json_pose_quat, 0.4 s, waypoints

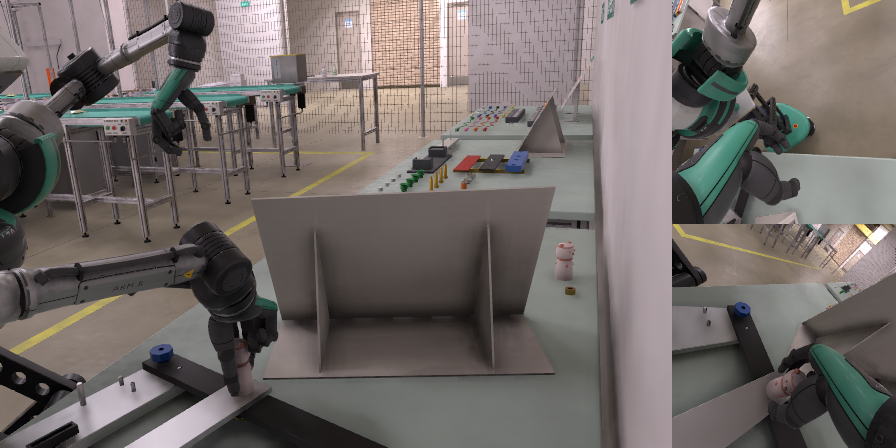R 461 -177 65, 0 0 -100, 14 99 0, 44, tips 16 17 124, 24 76 126, 6 76 125, -10 40 66, -22 39 60. L 382 281 306, 35 2 -94, 93 5 35, 45, tips 15 -16 124, 24 -77 125, 6 -76 125, -10 -40 66, -21 -40 59. Base. Camera 526 -878 463, 10 95 -29, 99 -12 -6
{"right": {"position": [0.461, -0.177, 0.065], "rotation": [0.000, 0.070, 0.998, -0.002], "gripper": 0.044, "thumb": [0.016, 0.017, 0.124], "index": [0.024, 0.076, 0.126], "middle": [0.006, 0.076, 0.125], "ring": [-0.010, 0.040, 0.066], "little": [-0.022, 0.039, 0.060]}, "left": {"position": [0.382, 0.281, 0.306], "rotation": [0.125, 0.677, 0.714, 0.130], "gripper": 0.045, "thumb": [0.015, -0.016, 0.124], "index": [0.024, -0.077, 0.125], "middle": [0.006, -0.076, 0.125], "ring": [-0.010, -0.040, 0.066], "little": [-0.021, -0.040, 0.059]}, "base": [0.000, 0.000, 0.000]}

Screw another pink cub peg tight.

{"right": {"position": [0.462, -0.177, 0.065], "rotation": [-0.002, -0.351, 0.936, 0.000], "middle": [0.006, 0.077, 0.125], "little": [-0.021, 0.039, 0.060]}}
